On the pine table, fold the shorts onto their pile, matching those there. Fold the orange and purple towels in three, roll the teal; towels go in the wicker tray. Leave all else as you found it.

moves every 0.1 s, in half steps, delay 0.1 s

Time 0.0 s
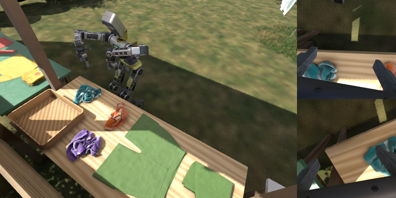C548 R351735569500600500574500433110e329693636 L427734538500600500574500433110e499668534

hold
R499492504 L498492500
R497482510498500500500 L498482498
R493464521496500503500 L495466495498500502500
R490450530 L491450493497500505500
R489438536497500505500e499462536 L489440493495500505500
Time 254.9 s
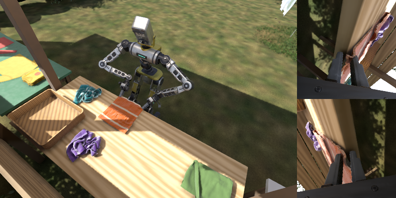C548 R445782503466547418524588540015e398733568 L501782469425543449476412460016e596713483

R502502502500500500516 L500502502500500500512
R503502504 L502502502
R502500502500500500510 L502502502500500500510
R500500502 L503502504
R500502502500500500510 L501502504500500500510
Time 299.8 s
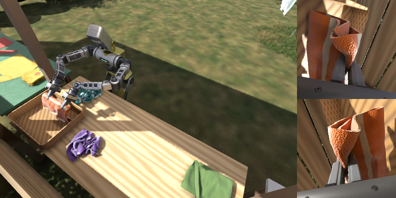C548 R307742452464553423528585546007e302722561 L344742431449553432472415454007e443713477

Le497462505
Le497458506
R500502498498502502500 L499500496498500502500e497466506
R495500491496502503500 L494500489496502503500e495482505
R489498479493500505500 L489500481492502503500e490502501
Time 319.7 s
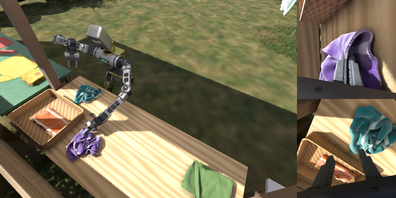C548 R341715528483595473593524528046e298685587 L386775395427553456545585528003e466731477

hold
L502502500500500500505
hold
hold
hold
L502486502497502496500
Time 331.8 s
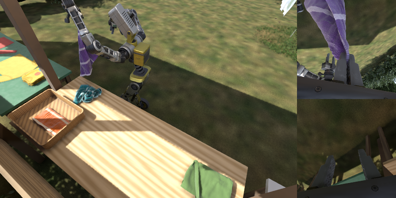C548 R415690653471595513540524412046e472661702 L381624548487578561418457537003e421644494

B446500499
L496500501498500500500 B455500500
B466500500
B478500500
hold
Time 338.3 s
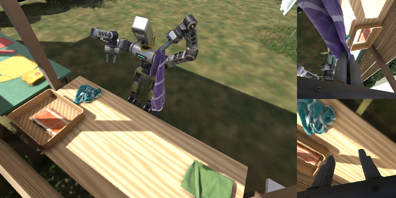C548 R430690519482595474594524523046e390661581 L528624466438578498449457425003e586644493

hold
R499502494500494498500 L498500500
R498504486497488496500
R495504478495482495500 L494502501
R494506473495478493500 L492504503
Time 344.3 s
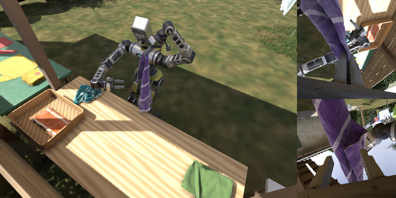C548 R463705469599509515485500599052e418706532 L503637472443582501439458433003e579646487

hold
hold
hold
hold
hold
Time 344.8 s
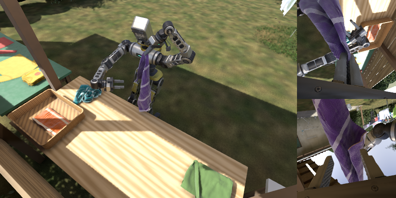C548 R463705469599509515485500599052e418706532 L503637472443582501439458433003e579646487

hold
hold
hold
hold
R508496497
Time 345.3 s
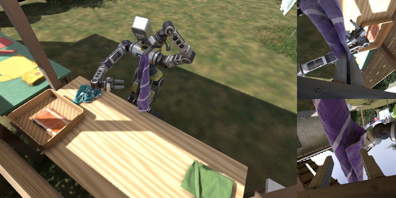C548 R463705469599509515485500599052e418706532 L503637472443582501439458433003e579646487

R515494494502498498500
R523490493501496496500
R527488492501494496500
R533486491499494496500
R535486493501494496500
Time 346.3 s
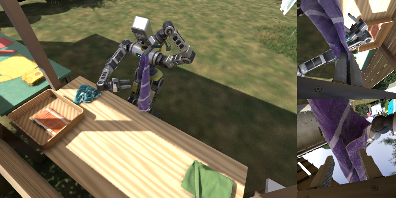C548 R477699467597501524476500597049e430704526 L503637472443582501439458433003e579646487

R524500513500498498500
R523500517
R523500521e486538514
R523500523
R525500523
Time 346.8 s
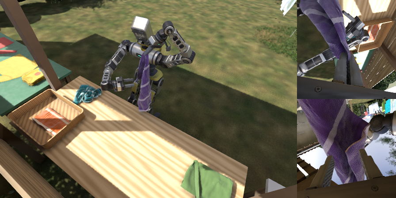C548 R483699471597500525475500597049e427710529 L503637472443582501439458433003e579646487

R525500523
R521500523
R517500520
R512500514
R507500507
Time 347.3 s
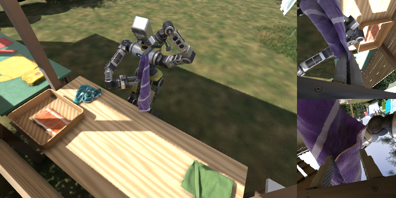C548 R490699478597500525475500597049e423717532 L503637472443582501439458433003e580646487

hold
hold
hold
hold
hold
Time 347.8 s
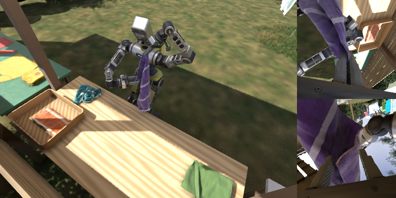C548 R490699478597500525475500597049e423717533 L503637472443582501439458433003e580646487

hold
hold
hold
hold
hold
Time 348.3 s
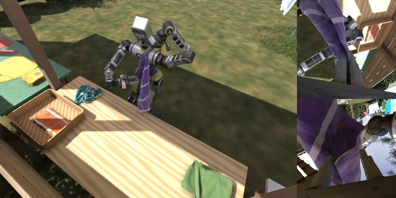C548 R490699478597500525475500597049e423717533 L503637472443582501439458433003e580646487

hold
hold
hold
hold
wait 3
R500500500500500500495
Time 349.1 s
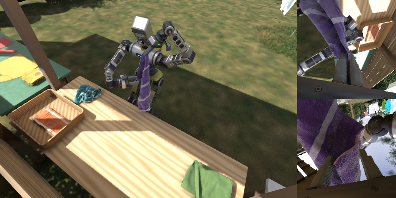C548 R490699478597500525475500597049e423717532 L503637472443582501439458433003e580646487

hold
R502498502500500500495
R505498503
R505498503500500500495
R503498504
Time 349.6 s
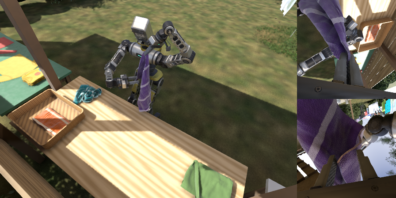C548 R491699478597500525475500597034e423718533 L503637472443582501439458433003e580646487

R502498502500500500495
hold
R500500500500500500495
hold
R500500500500500500495
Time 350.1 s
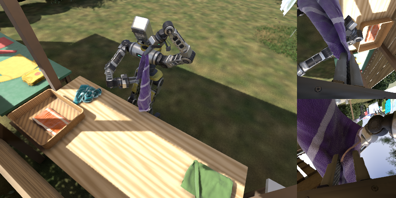C548 R491698479597500525475500597024e423718533 L503637472443582501439458433003e580646487

hold
R502500500500500500495
hold
R500500500500500500495
hold
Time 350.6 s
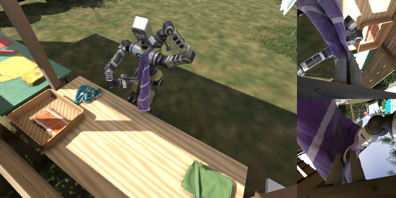C548 R491698479597500525475500597009e423718533 L503637472443582501439458433003e580646487

R500500500500500500497
hold
R500500500500500500497
hold
hold
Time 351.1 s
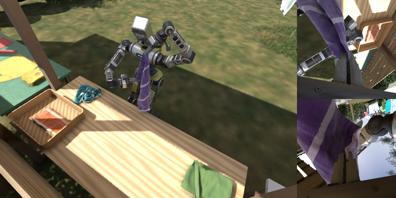C548 R491698479597500525475500597003e423718533 L503637472443582501439458433003e580646487

R500500500500500500505
hold
hold
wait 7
R494500503500504502500
R487498506499508506500 L500502498
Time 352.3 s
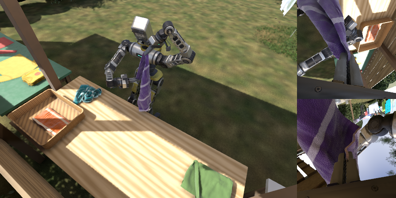C548 R491698479597500525475500597003e423718533 L503637472443582501439458433003e580646487

R477496507500514512500 L497506496500498500500
R471494508500518516500e448488529 L497508496
R467494511499520520500 L497508494502498502500
R463490511499522522500 L495508495
R465490511499524522500 L495508495500498502500
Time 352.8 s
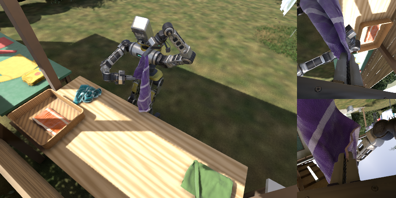C548 R483697481598516508492498600003e409715541 L502639471442582501440459431003e580647486

R465488511499524520500 L497508494500498502500
R467486509499522520500 L497508494502498502500
R467486509499522520500 L497508492502498502500
R469484508499524522500 L495508493500496502500
R469484508499524522500 L495508493500496502500
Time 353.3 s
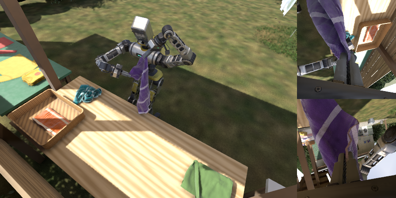C548 R475694484594533489512499599003e400709548 L501641469441581501442458430003e581648485

R471482508501522522500 L497506494502498502500
R471480508501522522500e474450528 L497506494502498502500
R473478508499522522500e476448530 L497506492501498504500
R473476508499524522500e479450525 L497506494
R475474508501524522500e485448524 L497506494502498502500
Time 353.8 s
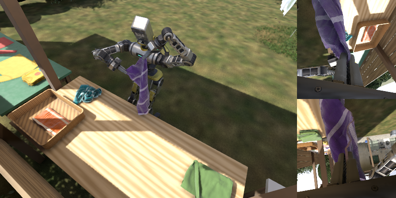C548 R468688486580551470532504595003e392697556 L500643467439579500444458428003e582650484

R473474508501522522500 L495506493502498502500
R473470508501522522500 L495504493502498502500
R475470508501524522500 L495506493500498502500
R475468508499524522500 L495506493500498502500
R475466506499522522500 L495506491502498502500
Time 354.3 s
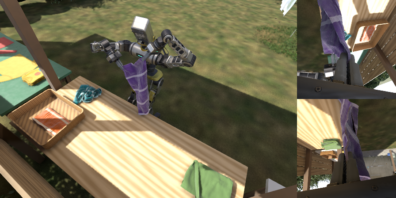C548 R460680488558567454552513584003e390680562 L499645465438578500446458427003e582651484

R473464506501522522500 L495506491503496504500
R474464504501522522500 L495506491
R475464506501516524500 L497506490500498502500
R472462504502508528500 L494506489502498502500
R472460502504502532500 L492508487503498504500
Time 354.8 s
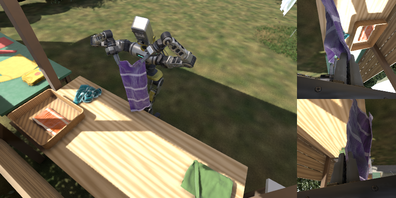C548 R453671490536577447561524576003e393670563 L498646463436577500449458425003e582652483

R472458500504502532500 L492508485503496504500
R472454500504502532500 L492508485e502500502
R469452498504500532500 L490506485503498504500
R471452498504500530500 L490506487
R475456495504502526500e536454499 L492508487501498504500
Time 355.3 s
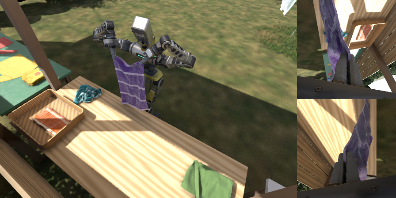C548 R446659490512586451552536577003e401656561 L495648459434575501451458423003e582653482

R479464497503502522500 L494506489
R486474500500500516500 L497504492502498502500
R492488499 L497500494502498500500
L498500498
R500500500500500500500
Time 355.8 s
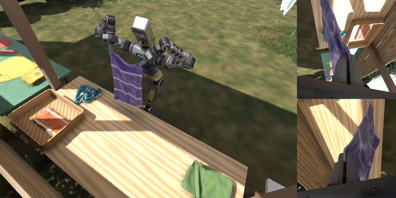C548 R441652489499588452548542577003e408648560 L494649457433574501453458422003e581654481

hold
hold
hold
hold
hold
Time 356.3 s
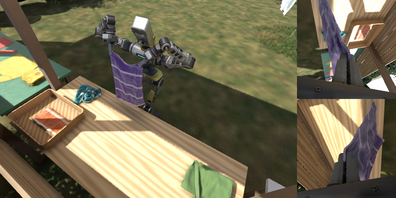C548 R442652489499588452548542577003e408648560 L494650457433574500453458423003e581654481

hold
hold
hold
hold
hold
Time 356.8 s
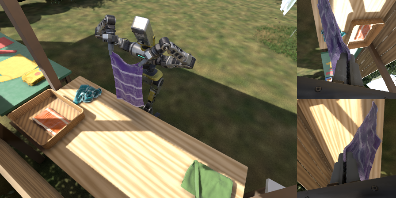C548 R442652489499588452548542577003e408648560 L494649457433574500453458423003e581654481

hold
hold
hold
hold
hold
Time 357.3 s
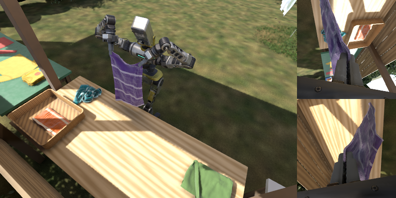C548 R442652489499588452548542577003e408648560 L494650457433574500453458423003e581654481

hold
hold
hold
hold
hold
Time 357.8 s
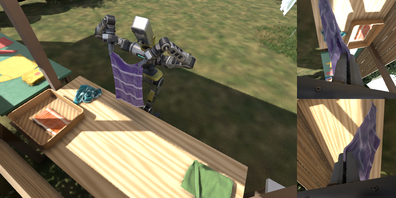C548 R442652489499588452548542577003e408648560 L494650457433574500453458423003e581654481

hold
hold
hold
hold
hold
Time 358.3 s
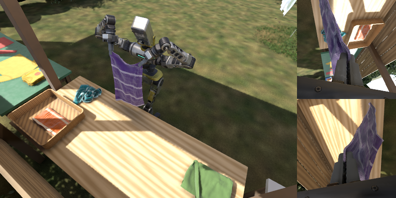C548 R442652489499588452548542577003e408648560 L494650457433574500453458423003e581654481

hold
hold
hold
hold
R503504508 L505504507
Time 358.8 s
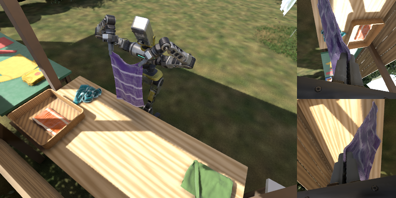C548 R442652489499588452548542577003e408648560 L494650457433574500453458423003e581654481

R506508517 L512512514
R512514529 L519520524
R517520536502500500500 L524526531502500500500
R517526538 L527532535
R519532538 L527536535
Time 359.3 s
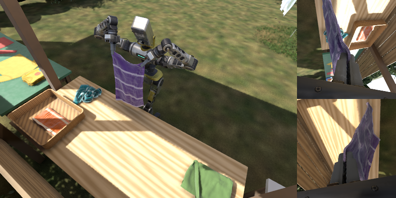C548 R445657496499588453548542577003e404650564 L499655464433574501453459422003e589659482

R519536536504500497500 L523540533502500498500
R519538534 L521544531504500497500e532526512
R517544532506498497500 L520546530506500497500
R519548532506498497500 L520548530505500495500
R516552528506500497500e483516510 L518552526507500495500
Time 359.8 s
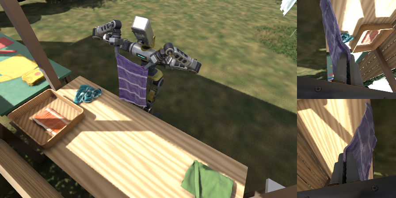C548 R450666505501590455548539579003e400654566 L504666471434575503452461421003e596666484

R513556520506500497500e485516510 L513556522507500495500
R508558511508500497500 L508558513506500497500
R503560504506500497500 L503558504504500497500
R498560498504500497500 L499560496504500497500
R495560497504500497500 L497560494504500497500
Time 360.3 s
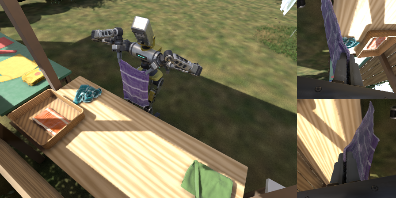C548 R452683508504592460549533580003e395661567 L506683475437577507451467419003e602676486

R495552493 L495554493504500497500
R492544487 L492544487
R487534478 L487532478
R479526467 L481526466498500500500
R471520453498500500500 L474522455e482484486
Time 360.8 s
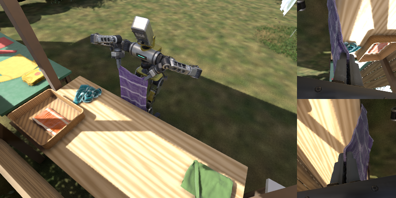C548 R449694503505592461550532581003e392668566 L503694470437578508451468419003e601679484

R469518448 L469520448498500500500e477480483
R466518446498500502500 L466516442e471476480
R466520444498500502500 L466520442498500502500
R468522446496500503500 L469522448496498503500
R471524452496500503500e501514490 L471524452496498503500
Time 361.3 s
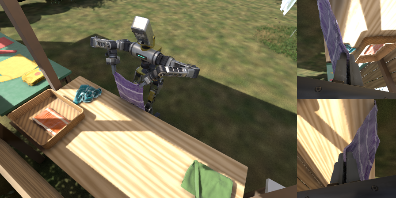C548 R440700489503591460549534580003e392672562 L494700456437577507451466420003e594674479

R474526457494500503500e501512492 L474526455494500503500
R472530457494500503500e501512492 L474530457494500503500
R474532457494500503500e501518490 L476532457494498503500
R474534459494500503500 L476532459494498503500
R476534461494500503500 L476534459495500505500
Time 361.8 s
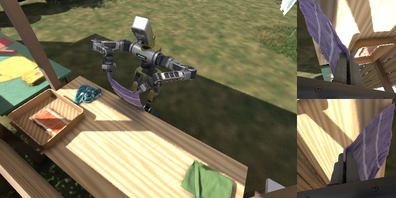C548 R434707478502590456549538579003e393675560 L488707445435576503452462421003e589674475

R476534461495500505500 L474534459495500505500
R476534459495500505500 L476536459494500503500
R474536459494500503500 L476536461494498503500e474502485
R474536461492500503500 L476534461495498505500e474504485
R476534461491500505500 L476534459493500505500e476512485
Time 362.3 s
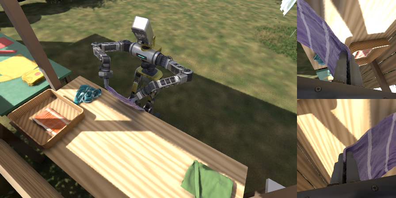C548 R426718466499587451547543577003e393683556 L481717433432574499453456423003e580676470

R476534459491500505500 L476536459491500505500e472512484
R476536459491500505500 L476536459491498505500
R474538461491500505500 L476536459491498505500
R476536461489500508500 L476534459489500506500
R476534459491500507500 L476536459489500506500
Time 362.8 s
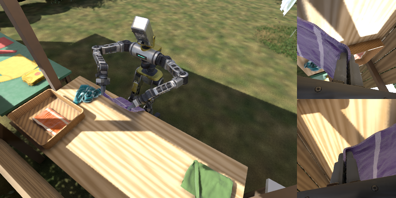C548 R420727456494583444544552573003e395689552 L474727422429570494455448427003e573681466

R474532459491500505500 L474534459491500505500
R474530457489500506500 L476532457491500507500
R472530457487500508500 L474528457489500508500
R472526455485500508500e510514484 L474526455485498508500
R472524455485500508500 L473524453483498508500e466526491
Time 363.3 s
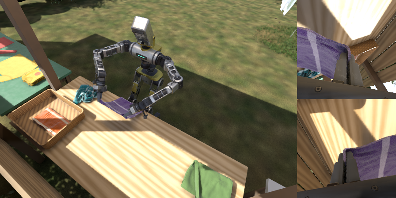C548 R413736444490576436541562567003e398694548 L467735411425565487459439433003e564689463

R471520453483500510500 L473522453483500510500e467528492
R473522453483500510500 L471520453483500510500
R472520455485502510500 L471518453485500510500
R474516459485500508500 L474516457485498508500
R479510467489500508500 L481512466489498506500
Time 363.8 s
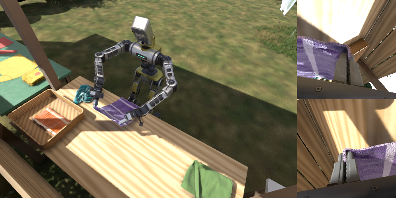C548 R406741433484567427536573559003e401698544 L460740400420556480464428441003e556696461

R485506478491500505500 L487506478493500505500
R492502489 L494502489
L497502496
L500498498498498500500
hold
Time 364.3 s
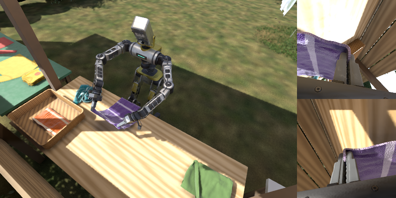C548 R403742429482562424533577555003e404701542 L458742396418553477466424445003e550701461

L502500500
hold
hold
hold
hold
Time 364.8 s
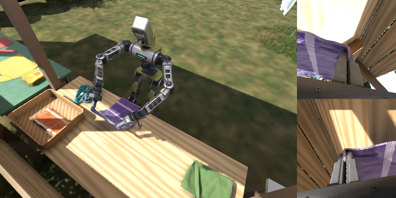C548 R403742429482562424534577555003e404701542 L458742396419553476466424445003e551701461

hold
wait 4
R499500496 L500500498498500502500
R497500492498502502500 L499500496496500503500
R494502487494502503500 L499502494494500503500
R494502485493500505500 L499502494494500503500
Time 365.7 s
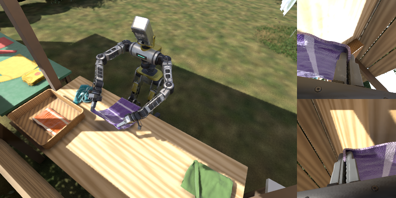C548 R403742428481562424533577554003e405701542 L458742395418552475467422446003e551701461

R494502483493500505500 L497502492494500503500
R491500481495500505500 L499502492493500505500
R491500481494500503500 L499504492493500505500
R494500483492500503500 L499502492494500503500
R492502487494500503500 L497500494494500503500
